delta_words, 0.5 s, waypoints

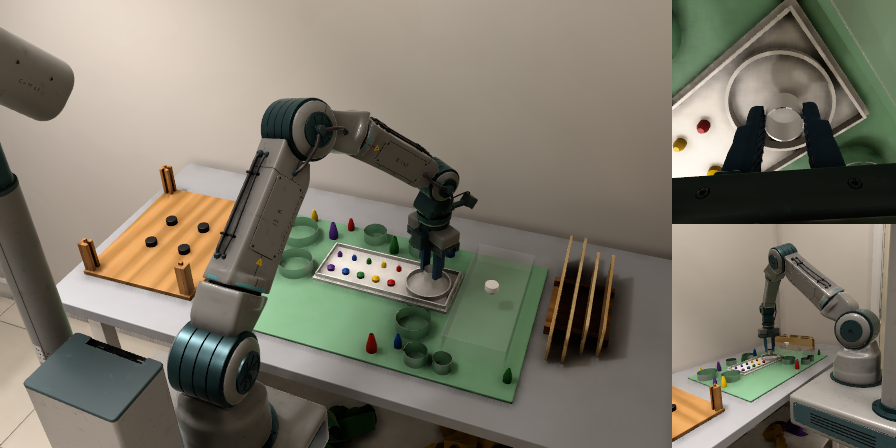R 165 962 1148, 0 100 -1, 55 0 -83, 28. Base. Camera 1026, -2 59 81, 100 4 0

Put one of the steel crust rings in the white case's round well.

R left 4 down 21 away 2 close 10 B500500500
